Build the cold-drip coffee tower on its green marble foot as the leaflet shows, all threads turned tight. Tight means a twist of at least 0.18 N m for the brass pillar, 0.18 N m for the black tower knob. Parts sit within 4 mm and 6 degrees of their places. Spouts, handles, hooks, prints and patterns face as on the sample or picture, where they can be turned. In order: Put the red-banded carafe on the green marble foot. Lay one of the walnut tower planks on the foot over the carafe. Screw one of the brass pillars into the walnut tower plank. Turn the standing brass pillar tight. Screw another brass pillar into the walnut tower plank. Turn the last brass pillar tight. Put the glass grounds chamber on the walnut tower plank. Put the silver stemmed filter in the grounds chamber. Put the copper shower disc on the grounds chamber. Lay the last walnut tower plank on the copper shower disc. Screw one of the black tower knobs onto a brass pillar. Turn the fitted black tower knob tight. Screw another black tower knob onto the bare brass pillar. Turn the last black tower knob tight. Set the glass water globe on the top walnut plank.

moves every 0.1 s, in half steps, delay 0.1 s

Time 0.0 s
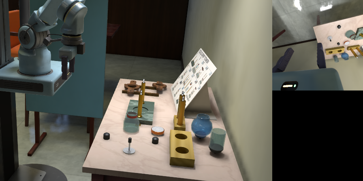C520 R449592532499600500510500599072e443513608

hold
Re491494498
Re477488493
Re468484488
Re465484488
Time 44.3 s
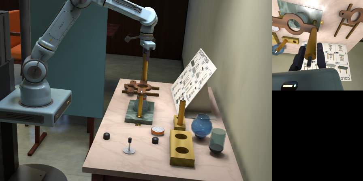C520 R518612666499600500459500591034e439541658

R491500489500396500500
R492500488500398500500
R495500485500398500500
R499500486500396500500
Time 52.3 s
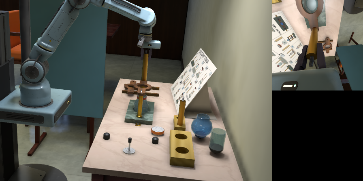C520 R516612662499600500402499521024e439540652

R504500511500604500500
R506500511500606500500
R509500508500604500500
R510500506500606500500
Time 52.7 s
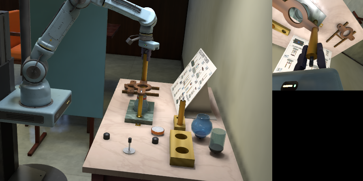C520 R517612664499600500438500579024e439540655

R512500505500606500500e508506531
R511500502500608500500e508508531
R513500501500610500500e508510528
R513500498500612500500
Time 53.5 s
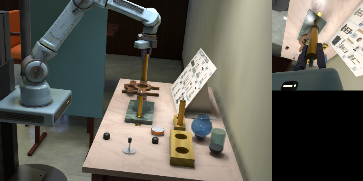C520 R522612664500600499583501555024e442544667

R503500487500618500500
R501500487500620500500
R498500487500618500500
R495500488500618500500e501512535
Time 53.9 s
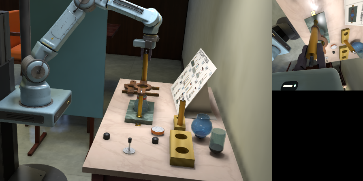C520 R522612661500600499592500460024e443547674

R492500491500618500500e500514540
R491502492500618500500e500514540
R487502494500622500500e497516543
R486502495500620500500
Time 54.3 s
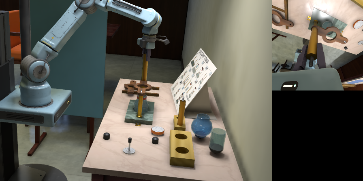C520 R521612659499600500539500408025e443549680

R489502501500592500500
R494502500500544500500
hold
hold
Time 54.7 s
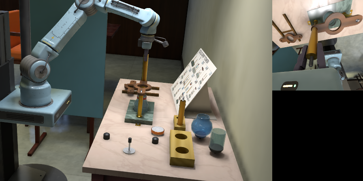C520 R519612659500600500490500401025e443552687

R499502502500504500510
hold
hold
hold
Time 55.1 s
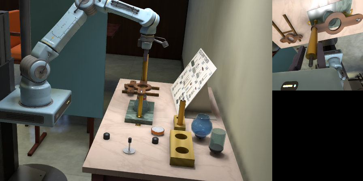C520 R519612658500600499488499401035e443552687

R500500500
R500498497
R501494496
R500482497
R498472499
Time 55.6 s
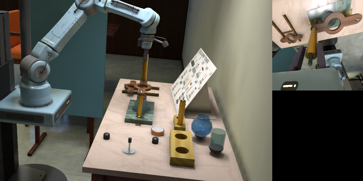C520 R519610658500600500488500401035e443551686

R498460499
R501452498
R500448500
R501450498
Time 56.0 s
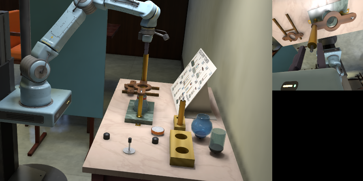C520 R519602658500600500488500401035e442550684

R515458495500494500500
R533470489500484500512
R554490478500460500500
R566506470498436499500
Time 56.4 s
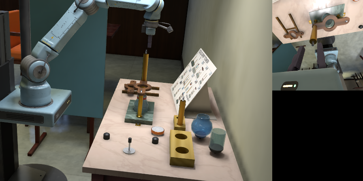C520 R524594656500600500497500400041e444550680

R567518463498418496500
R561522463498410496500
R557524459495406496500
R553528458495406496500
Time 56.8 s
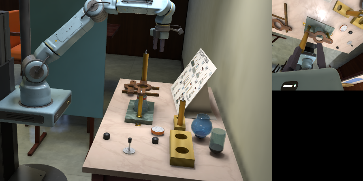C520 R539599647503600498562497422047e459557666

R548528457495406496500
R545528452494408498500
R543532450494406498500
R539532449494408498500
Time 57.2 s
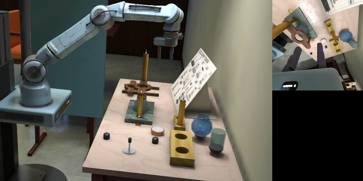C520 R548604638505600498596494473047e465563657

R536532447491408498500
R535534445491408498500
R529536446491408498500
R526536443489408498500
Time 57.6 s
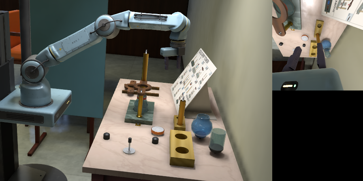C520 R556612625508600497588494548047e473573644

R524540442489408498500
R522544442490412499500
R518550444491432498500
R515554449493454499500
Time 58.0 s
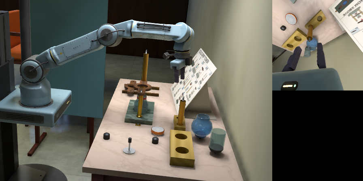C520 R560620614510599496547498588047e476579637

R511546470497476500500
R506534490
R501520498
R501512498498500499500
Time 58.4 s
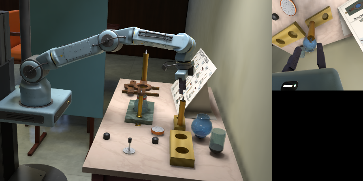C520 R562629609511599496533500594047e477584632

R500508500
hold
R500502500
hold
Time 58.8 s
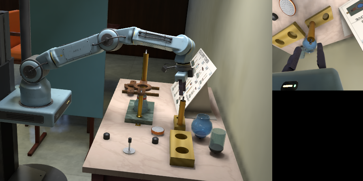C520 R562631609512599496533500594047e477583632

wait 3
R500502500
hold
R502502501
hold
hold
